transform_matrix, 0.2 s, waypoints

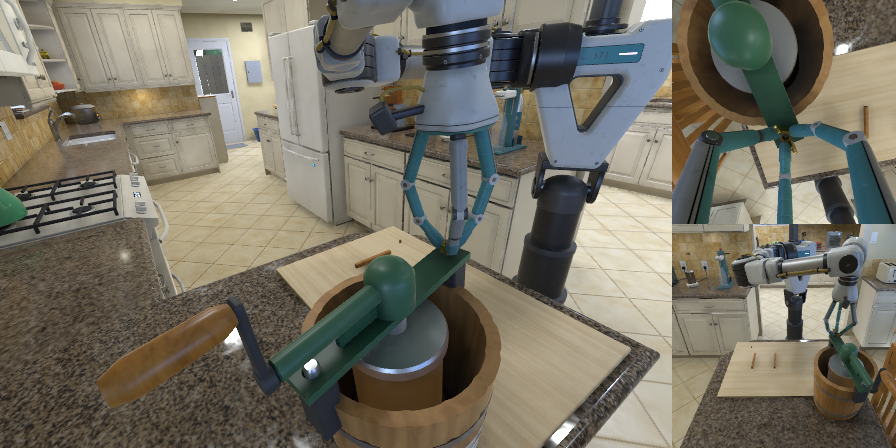R 568 -219 290, -9 6 -99, -97 -25 8, 11, tips 0 -10 199, 12 7 199, -9 7 200. Base. Camera 950 -191 497, -81 -39 -43, -41 91 -6
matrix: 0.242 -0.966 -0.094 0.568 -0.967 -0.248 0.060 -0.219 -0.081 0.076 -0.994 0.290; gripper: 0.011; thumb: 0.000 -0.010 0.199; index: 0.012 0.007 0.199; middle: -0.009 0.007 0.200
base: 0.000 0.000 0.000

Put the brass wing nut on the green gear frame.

matrix: -0.375 -0.922 -0.095 0.570 -0.927 0.371 0.062 -0.221 -0.022 0.111 -0.994 0.291; gripper: 0.000; thumb: 0.001 -0.002 0.196; index: -0.004 -0.001 0.193; middle: 0.005 -0.001 0.193
